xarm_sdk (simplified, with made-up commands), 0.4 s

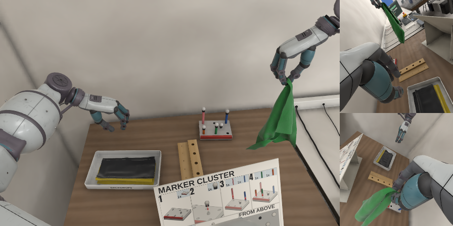R 596 -269 460, -1 0 -100, 34 94 -1, 0, tips 22 51 152, 31 69 154, 6 67 153. L 724 322 290, 0 -21 -98, 10 97 -21, 24, tips 21 -36 153, 30 -81 154, 6 -80 154. Base. Camera 28 240 931, 73 -14 -66, -24 -97 -6
right.set_servo_cartesian([595.6, -268.6, 459.6, -179.7, -0.3, 159.9])
right.set_gripper_position(0)
right.move_thumb(22.4, 51.1, 151.5)
right.move_index(31.0, 69.0, 154.0)
right.move_middle(5.9, 67.3, 152.6)
left.set_servo_cartesian([724.2, 322.4, 290.0, -167.9, 1.3, 174.6])
left.set_gripper_position(174)
left.move_thumb(21.1, -35.8, 152.8)
left.move_index(29.9, -80.5, 154.4)
left.move_middle(5.6, -80.5, 154.5)
base.move(0.0, 0.0, 0.0)

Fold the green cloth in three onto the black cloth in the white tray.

right.set_servo_cartesian([614.9, -223.8, 490.1, -179.7, -0.3, 159.9])
right.move_thumb(24.4, 69.0, 144.5)
right.move_index(29.7, 56.4, 148.6)
right.move_middle(6.2, 62.8, 150.6)
left.set_servo_cartesian([724.2, 293.2, 310.9, -165.0, 1.1, 176.7])
left.set_gripper_position(178)
left.move_thumb(21.2, -35.2, 152.8)
left.move_index(29.8, -80.2, 154.4)
left.move_middle(5.5, -81.5, 154.5)
